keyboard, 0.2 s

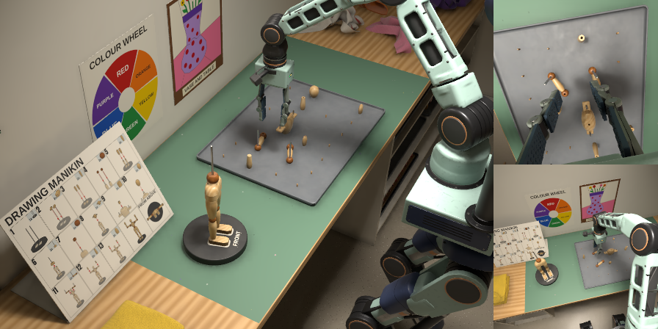R 80 1189 1590, 0 100 0, -91 0 42, 53. Base. Camera 1339, 0 65 76, 100 0 0

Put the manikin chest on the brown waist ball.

> d20 f16 w44 e3
